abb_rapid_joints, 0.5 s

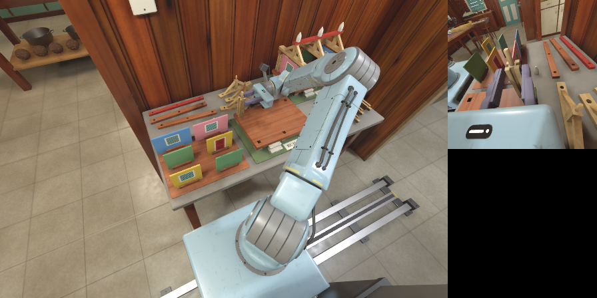R joints 59 60 35 89 4 115 7, 516 -162 116, 0 100 0, 100 0 0, 30. Torso joints 421. Base. Camera 6 154 610, 53 -24 -81, -42 -91 0
MoveAbsJ [59.0,59.9,35.0,88.8,4.0,115.4,7.3], vmax, fine, tool0;
g_MoveTo 30.3;
Set_torso [421.3];
Set_base [0.0,0.0,0.0];

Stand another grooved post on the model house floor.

MoveAbsJ [62.5,48.2,31.3,85.9,4.1,121.0,16.6], vmax, fine, tool0;
Set_base [0.0,-0.2,0.0];
